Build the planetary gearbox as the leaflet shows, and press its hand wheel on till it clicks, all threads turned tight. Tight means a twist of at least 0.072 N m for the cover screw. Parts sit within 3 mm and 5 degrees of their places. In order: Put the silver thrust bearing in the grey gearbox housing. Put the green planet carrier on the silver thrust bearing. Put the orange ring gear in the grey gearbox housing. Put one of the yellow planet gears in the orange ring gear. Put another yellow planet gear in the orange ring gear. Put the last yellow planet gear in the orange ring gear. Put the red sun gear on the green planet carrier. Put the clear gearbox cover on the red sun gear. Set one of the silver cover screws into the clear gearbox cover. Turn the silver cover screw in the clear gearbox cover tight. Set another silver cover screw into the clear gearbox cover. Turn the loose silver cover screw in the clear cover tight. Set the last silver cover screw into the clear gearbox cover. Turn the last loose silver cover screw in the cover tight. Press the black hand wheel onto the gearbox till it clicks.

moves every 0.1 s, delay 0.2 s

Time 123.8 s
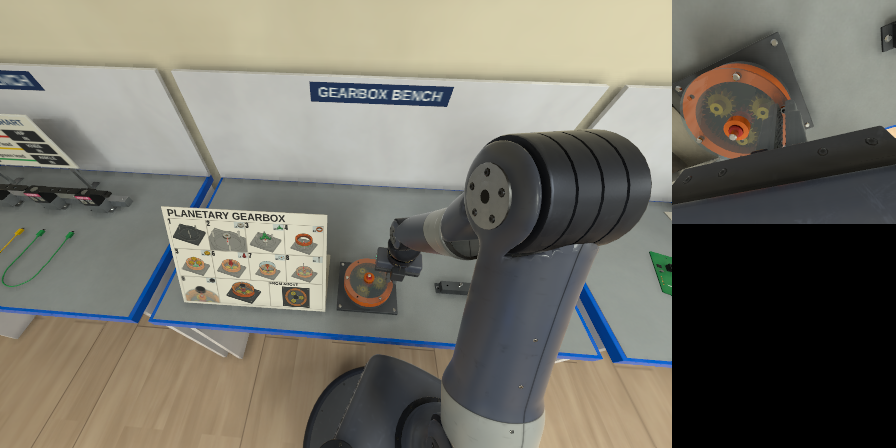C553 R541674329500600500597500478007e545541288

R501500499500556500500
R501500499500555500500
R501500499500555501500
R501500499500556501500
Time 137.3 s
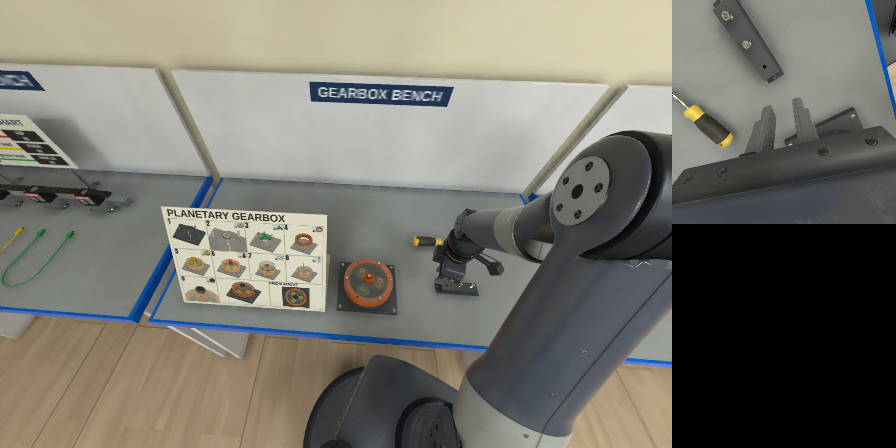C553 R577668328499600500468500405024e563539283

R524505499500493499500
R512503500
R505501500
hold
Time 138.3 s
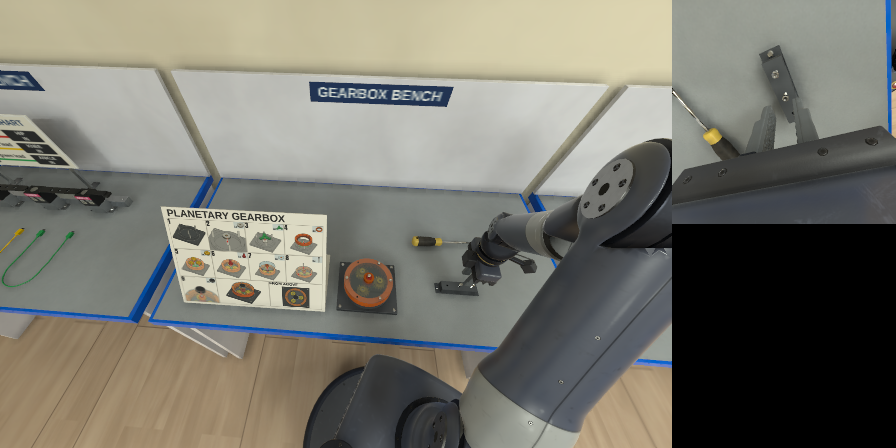C553 R594672328500600500483500401024e573543285

hold
R499506500
R499513500
R500515500
R501514499
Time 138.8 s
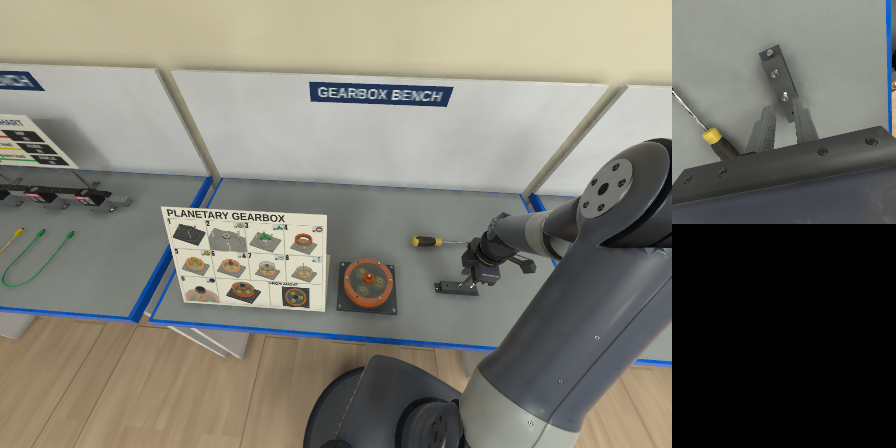C553 R594673328500600500483500401024e573544286

R500513499
R500510499
R500505499
hold
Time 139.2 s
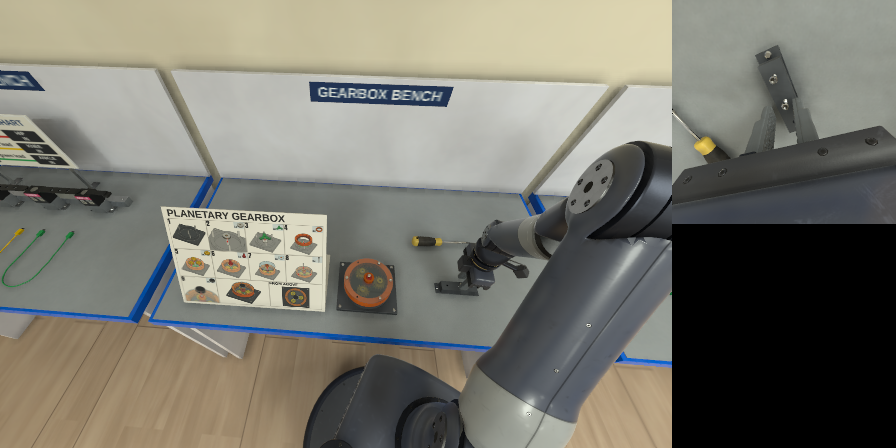C553 R594679328500600500483500401024e575547290

hold
R500499499500500500476
hold
hold
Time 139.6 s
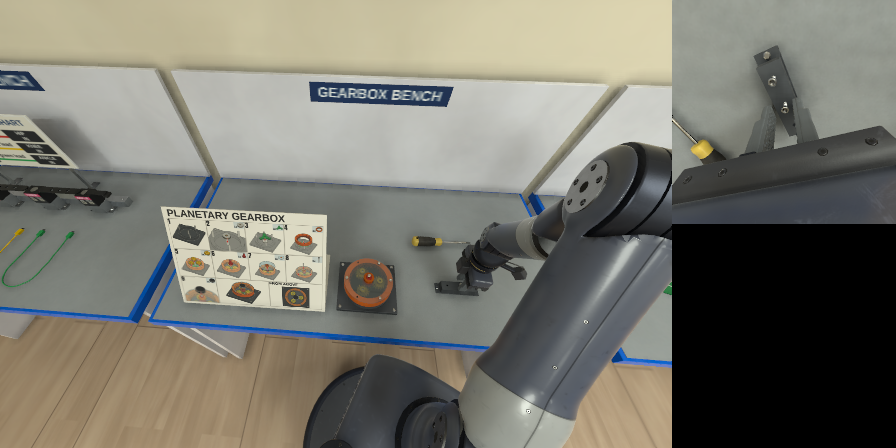C553 R594681328500600500483500401024e575548291

hold
hold
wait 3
R500489499
R499479500500499500500
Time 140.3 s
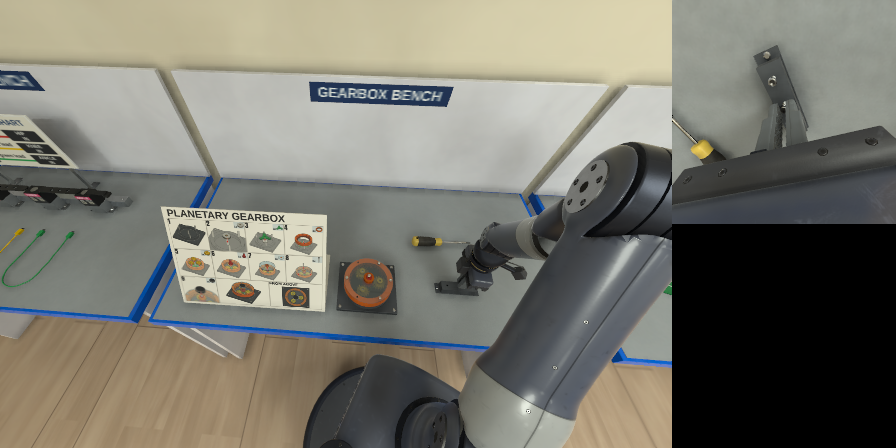C553 R594681328500600500483500401008e575548291

R493473502500495500500
R487472505500491500500
R480479508500486500500
R475488510500483500500
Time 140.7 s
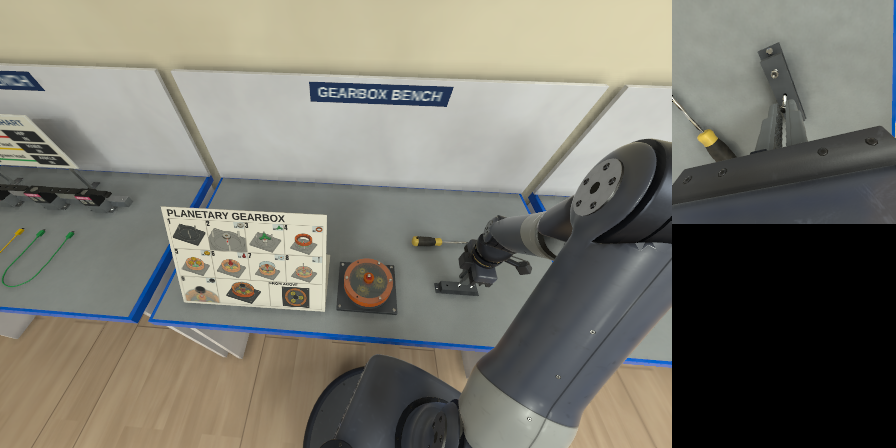C553 R592673329500600500486500401008e572544287

R472493511500481500500
R472494510500481500500
R472495509500481501500
R472495508500481501500
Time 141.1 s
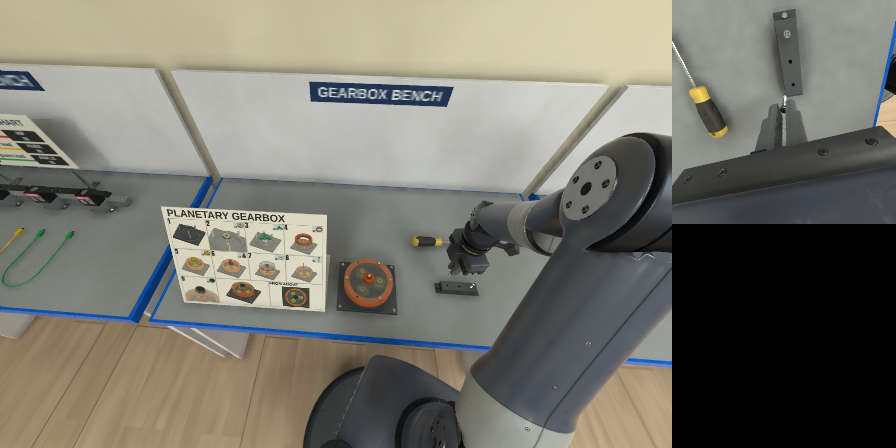C553 R582667333501600500510500401008e565541285

R472495507500482500500
R471495507500481500500
R471496507500481500500
R471496507500481501500
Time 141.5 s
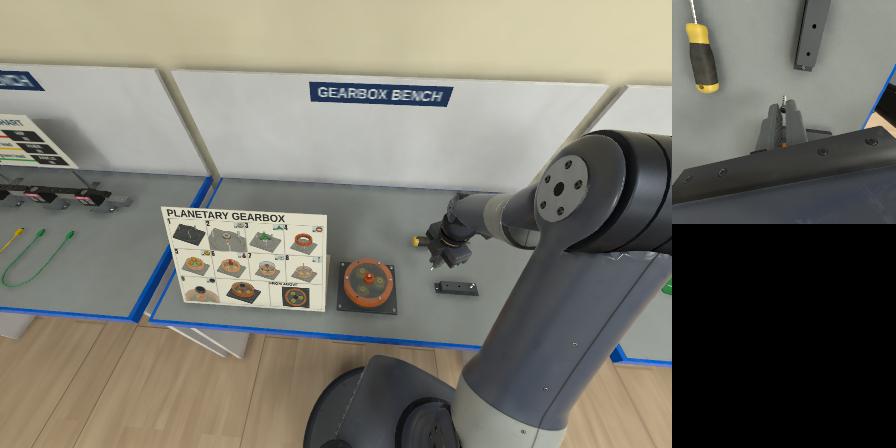C553 R570665337501600500538499407008e559540285

R471496506500481501500
R471496505501482500500
R471496504501481500500
R471497504500481500500
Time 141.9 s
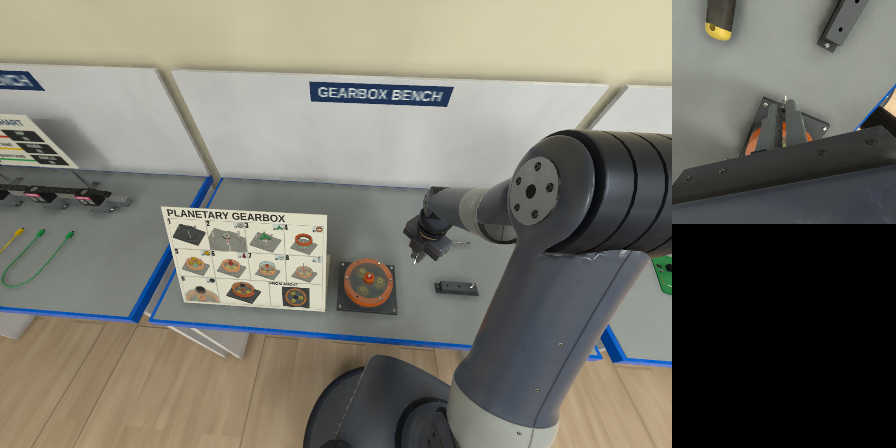C553 R558663341500600499563499422008e553540286

R470497504500481501500
R470497503500481501500
R470498502500481500500
R469498502500481500500
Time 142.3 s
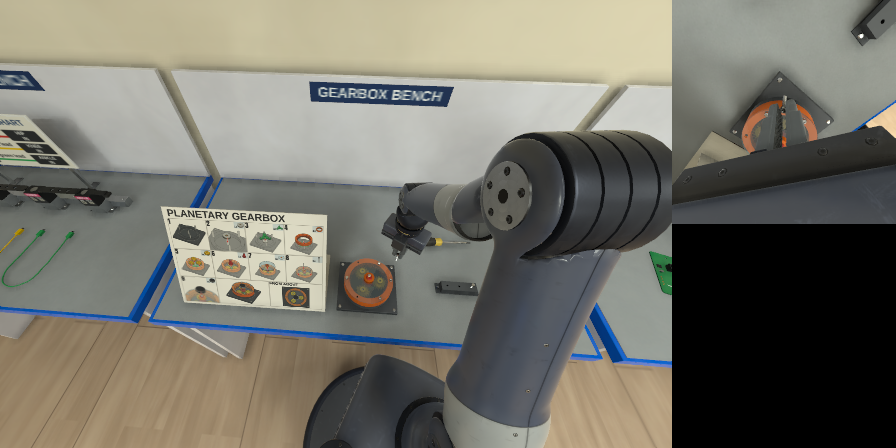C553 R544662343500600500582500443008e547540286

R470499501500482500500
R470499500500481501500
R470500499500481501500
R470500499500482500500
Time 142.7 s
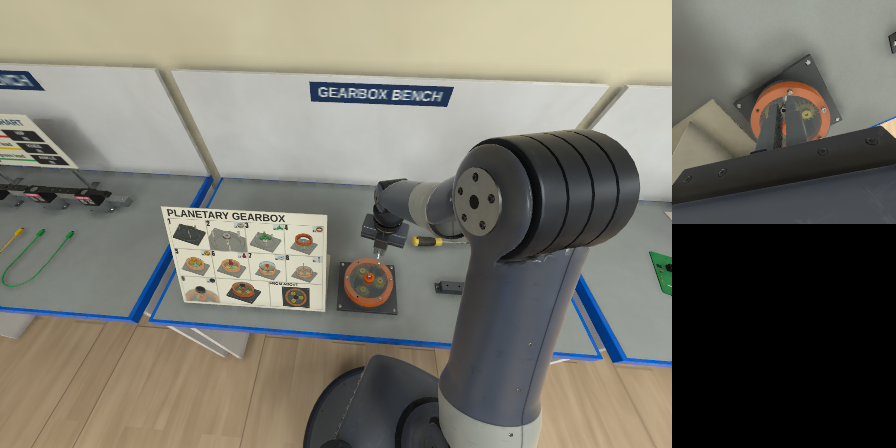C553 R531661344501600500595499469008e541541287

R477504499500486500500
R485507499500491501500
R494505499500495501500
R498502499
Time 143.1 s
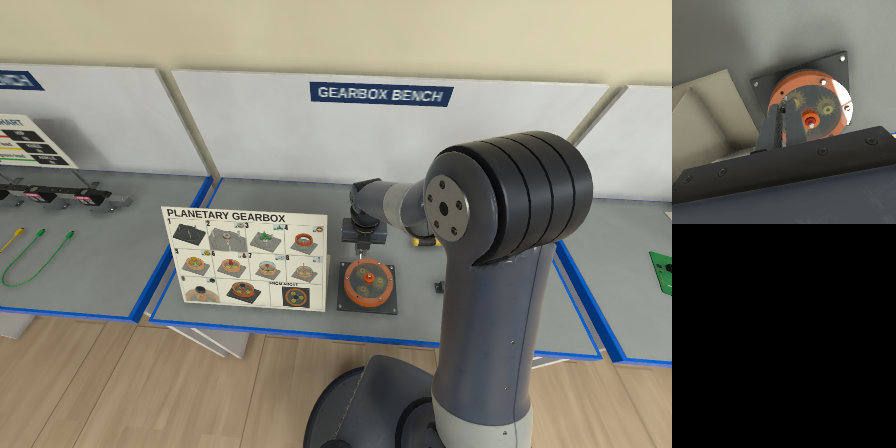C553 R519662344501600500600499495008e535542288

R500500499
hold
hold
hold
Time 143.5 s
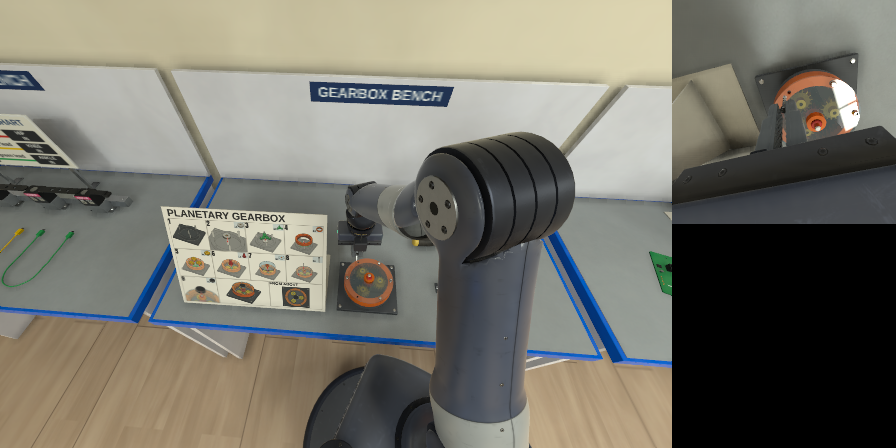C553 R517664344500600499600500499008e534543289

R502499499
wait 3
R502500499
R503501499
R504503499
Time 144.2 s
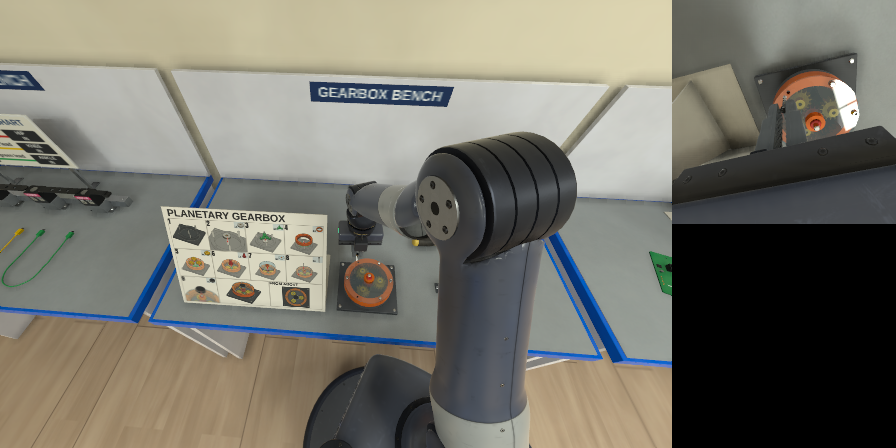C553 R518664344500600499600500499008e534543289

R503504499
R502505499
R502505499
R501505499
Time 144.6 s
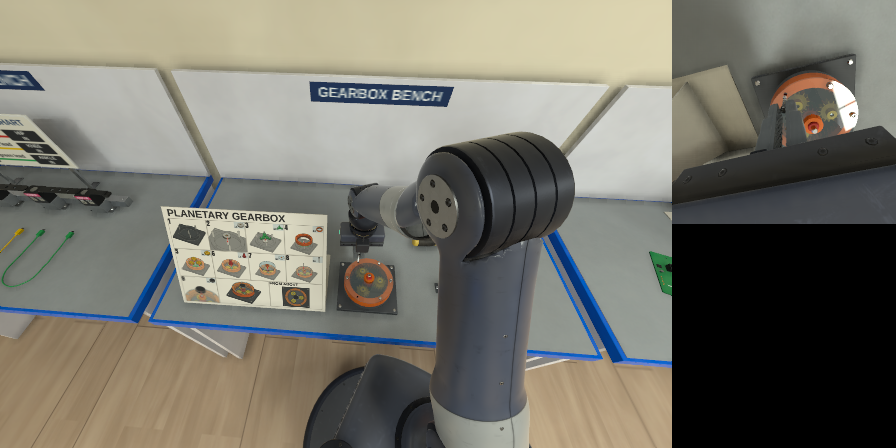C553 R519665344500600499600500499008e534544290

R501505499
R500505499
R501505499
R501505499
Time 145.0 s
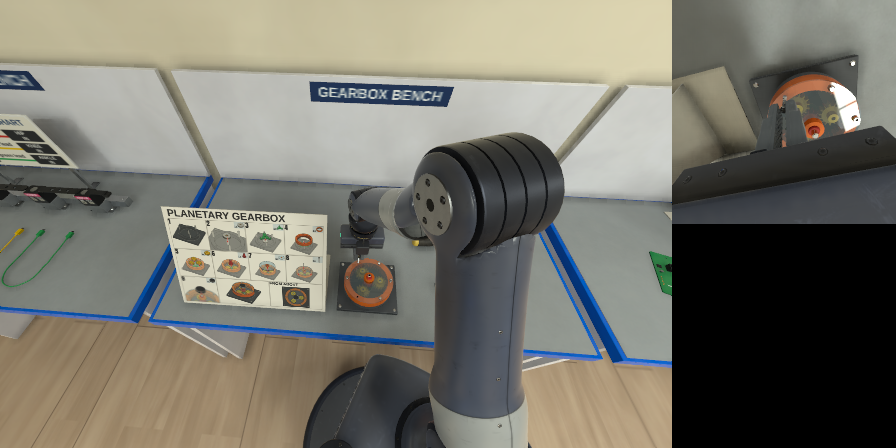C553 R519668344500600499600500499008e534545291

R501505499
R500505499
R500505499
R500505500
